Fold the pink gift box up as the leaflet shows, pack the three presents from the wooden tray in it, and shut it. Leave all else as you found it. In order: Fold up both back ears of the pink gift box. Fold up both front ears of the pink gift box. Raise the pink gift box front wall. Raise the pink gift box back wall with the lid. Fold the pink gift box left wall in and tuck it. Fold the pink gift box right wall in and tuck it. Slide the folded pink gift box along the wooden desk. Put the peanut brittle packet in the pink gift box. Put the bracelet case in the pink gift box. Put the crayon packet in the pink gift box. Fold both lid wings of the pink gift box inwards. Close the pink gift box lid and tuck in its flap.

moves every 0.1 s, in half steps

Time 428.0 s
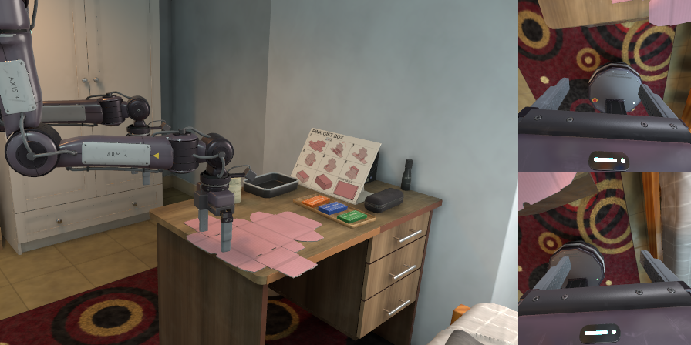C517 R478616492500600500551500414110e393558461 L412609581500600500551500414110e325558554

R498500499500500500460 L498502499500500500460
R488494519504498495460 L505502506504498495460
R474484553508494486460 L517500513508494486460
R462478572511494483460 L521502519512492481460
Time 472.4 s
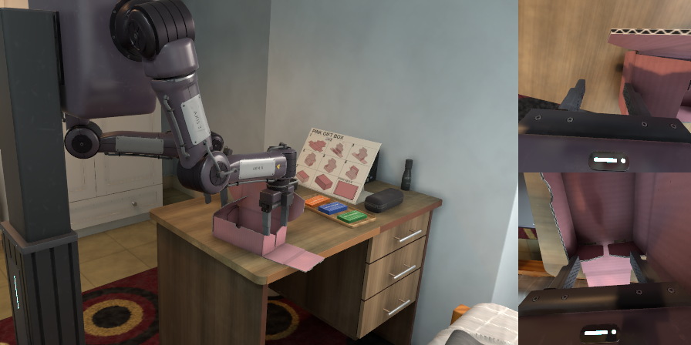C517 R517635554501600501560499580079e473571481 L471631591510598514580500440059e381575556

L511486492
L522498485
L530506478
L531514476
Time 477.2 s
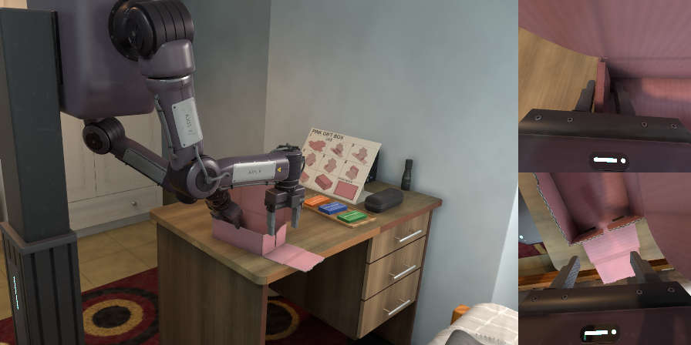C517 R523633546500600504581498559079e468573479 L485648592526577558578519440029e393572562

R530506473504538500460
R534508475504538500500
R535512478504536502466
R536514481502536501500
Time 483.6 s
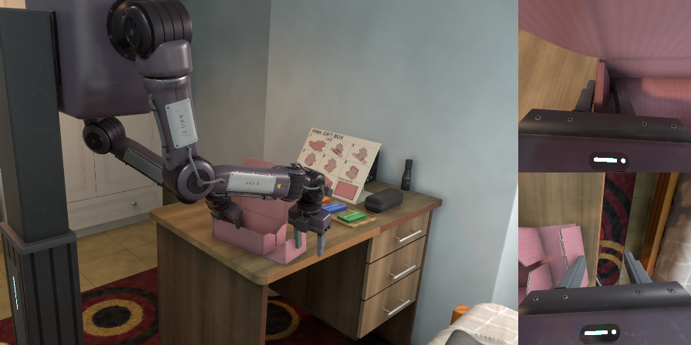C517 R541645538509599515580502440060e466573478 L485648592525577558578520440029e394572562

hold
hold
hold
hold
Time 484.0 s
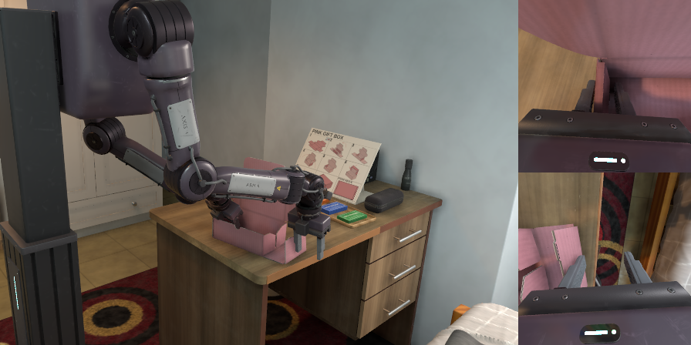C517 R542646538510598514580500440060e466573478 L485648592525577558578520440029e393572562

hold
R506518497
R513530493
R509528496
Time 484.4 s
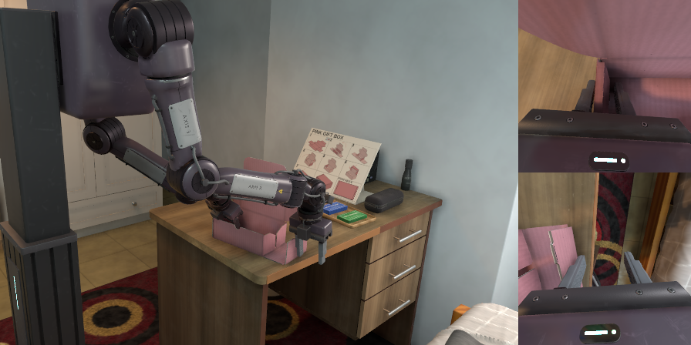C517 R543650537510598514580500440060e468573478 L485648592525577558578520440029e393572562

R503522499
R493514505
R487506511
R487504511
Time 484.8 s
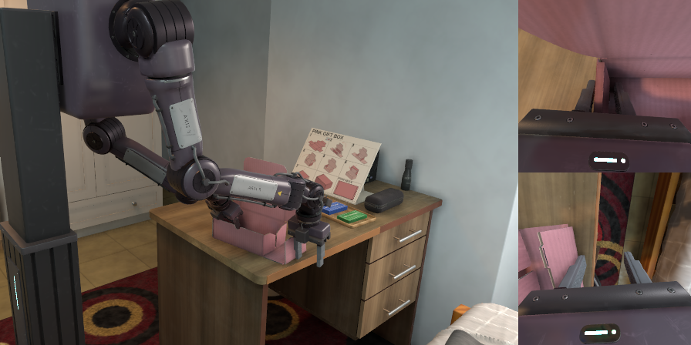C517 R542651538510598514580500440059e468573478 L485648592525577558578520440029e393572562

R493502508
R493494508
R491484509
R490478510
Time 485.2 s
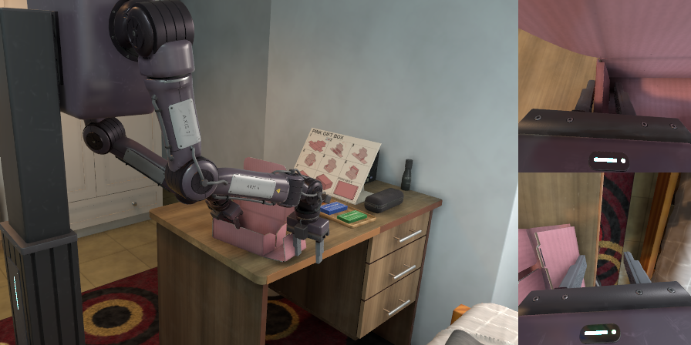C517 R541648539511598514580499440058e467573478 L485648592525577558578520440029e393572562

R487476511
R483474514
R480472516
R476472519
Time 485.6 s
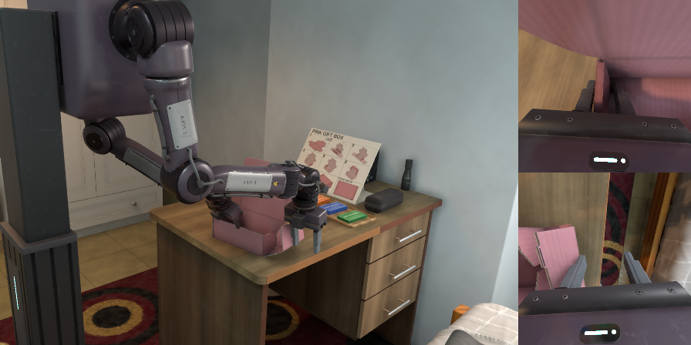C517 R539641540511598514580499440058e465574477 L485648592525577558578520440029e393572562

R474474522
R471478525
R468482526
R467486527
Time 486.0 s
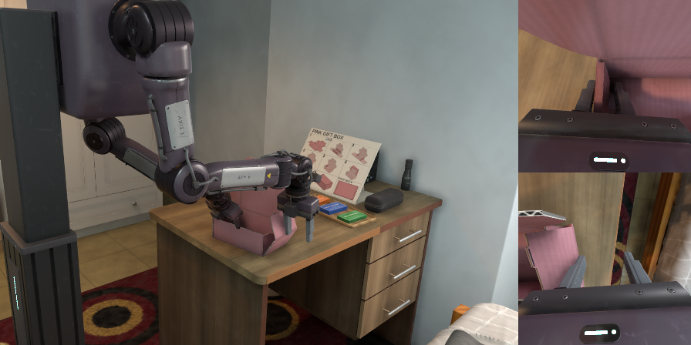C517 R533635545511598514580500440059e462574476 L485648592525577558578520440029e393572562

R467492527
R468494526
R472494521
R486486513
